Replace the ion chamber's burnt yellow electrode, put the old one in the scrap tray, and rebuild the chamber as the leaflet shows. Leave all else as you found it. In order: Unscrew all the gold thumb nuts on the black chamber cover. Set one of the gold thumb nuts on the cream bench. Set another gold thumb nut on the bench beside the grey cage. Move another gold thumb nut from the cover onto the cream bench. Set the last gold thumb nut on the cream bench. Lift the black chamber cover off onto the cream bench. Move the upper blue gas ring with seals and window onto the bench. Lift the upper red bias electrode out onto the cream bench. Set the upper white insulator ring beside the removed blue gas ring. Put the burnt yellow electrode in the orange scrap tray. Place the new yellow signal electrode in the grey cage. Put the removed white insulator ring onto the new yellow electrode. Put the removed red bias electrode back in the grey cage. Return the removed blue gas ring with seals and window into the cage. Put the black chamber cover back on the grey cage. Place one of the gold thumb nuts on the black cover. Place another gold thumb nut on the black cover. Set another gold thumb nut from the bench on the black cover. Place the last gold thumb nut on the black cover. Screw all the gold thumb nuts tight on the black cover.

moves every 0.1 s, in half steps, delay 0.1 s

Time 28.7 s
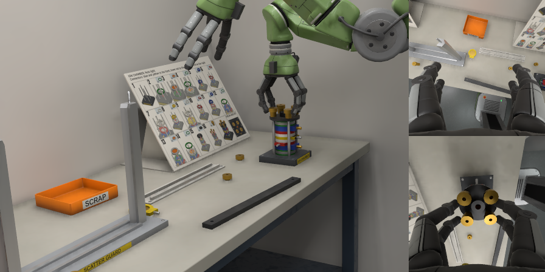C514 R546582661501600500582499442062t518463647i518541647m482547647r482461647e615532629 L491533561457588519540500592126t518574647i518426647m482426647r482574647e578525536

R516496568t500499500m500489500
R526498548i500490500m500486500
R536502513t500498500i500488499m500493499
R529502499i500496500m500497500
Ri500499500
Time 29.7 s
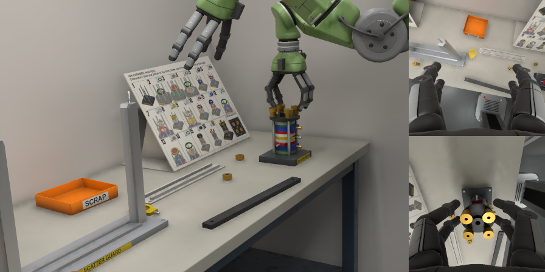C514 R553582668500600500582500443060t518462647i518538646m482539647r482461647e619532630 L492532561457588519540500591126t518574647i518426647m482426647r482574647e578525536

Rm500494500r500502500
R503496501
R503486501
R502474499501502502500m500494499r500503499
R499462492501506502500
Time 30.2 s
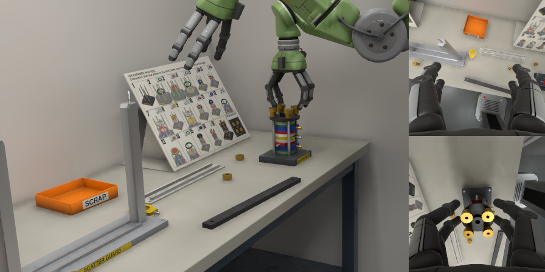C514 R553579668500600501582500442060t518462647i518538646m482538647r482462647e619532630 L492532562457588519540500591126t518574647i518426647m482426647r482574647e578525536

R493454479500512500500t500505500i500496500m500499500r500500499
R488446458499522498500t500510500i500490500m500503500r500498500
R483456440497528499500t500512500i500488500r500498501
R479496437498530501500t500501500i500498500m500495500r500504501
R483534447500528500500t500505498i500492498m500484498r500515498
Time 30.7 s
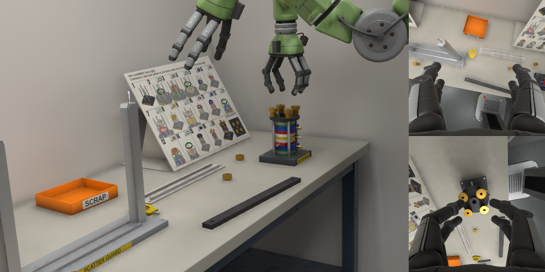C514 R549570657500600501568501427041t518472647i518529647m482536646r482462647e617529627 L492532561457588519540500591126t518574647i518426647m482426647r482574647e578525536

R491550471500522500500t500503500i500497500m500497500r500503500
R499548490498514501500i500496500m500496500r500505500
R501538497498506501500m500498501r500503501
R503524501r500504500
R508522498r500503501
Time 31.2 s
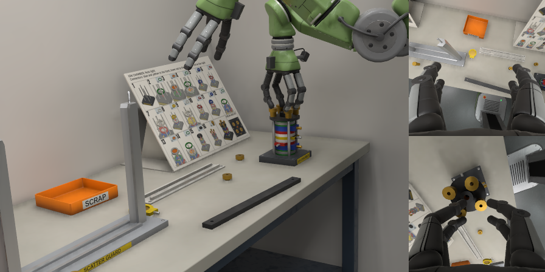C514 R547579653499600501559502419035t518475647i518526646m482527646r482472645e617534626 L492532561457588519540500591126t518574647i518426647m482426647r482574647e578525536

R507522496t500504500i500495500m500494500r500507502
R507522496t500510500i500489500m500489500r500509502
Rt500512500i500489500m500488500
R509524495t500505500i500489500m500493500r500509502
R509526495496492495500t500504500i500493499m500495500r500510501
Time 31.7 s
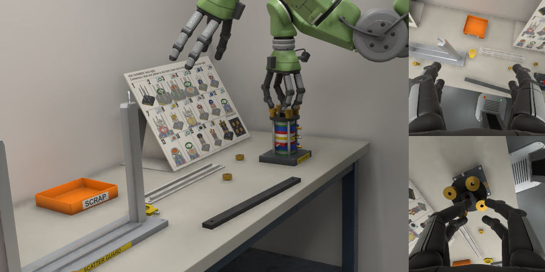C514 R547579654497600502558503419020t518486647i518522648m482515647r482473646e618535626 L492532561457588519540500591126t518574647i518426647m482426647r482574647e578525536

R510526492498478494500t500502500i500492499m500497500r500511501
R510526491498466492500i500494499
R511526488496460493500i500496499
R510524486495462491500i500499499
R511524484495470491500
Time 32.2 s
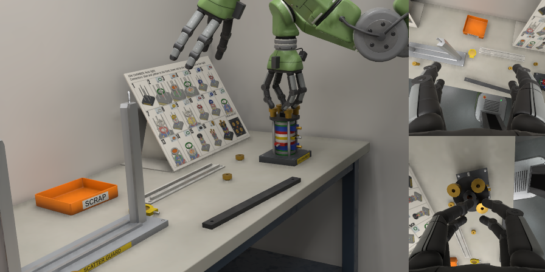C514 R548581653498600501578502437013t518488647i518517647m482512647r482478647e619535625 L492532562457588519540500591126t518574647i518426647m482426647r482574647e578525536

R502504493499480496500
R503494497499490498500r500505500
Rt500503499i500495499m500496499r500504499
R504492499t500508497i500488496m500489496r500509496
R502486499r500508496
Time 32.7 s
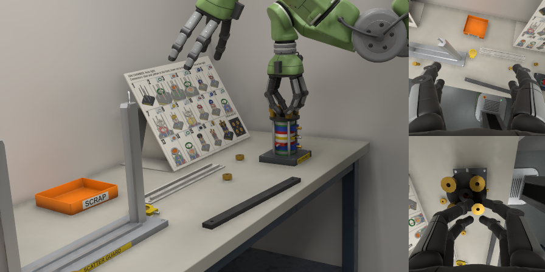C514 R548581652500600501583500444011t519489647i518515646m482509646r482487646e619534625 L492532561457588519540500591126t518574647i518426647m482426647r482574647e578525536

R502478499t500508497
R501476497i500493498
Rt500494502i500501502m500508503r500497503
hold
R502498499
